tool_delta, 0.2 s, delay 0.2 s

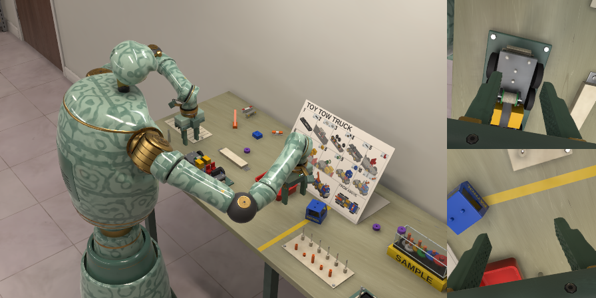R 234 1275 1501, 0 100 0, -81 0 -59, 72. L -133 1296 1868, 1 100 0, 78 -1 63, 44. Base. Camera 1410, 0 58 81, 100 0 0

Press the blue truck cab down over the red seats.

R525425532500500468500 L591510476501501500500 B500500500
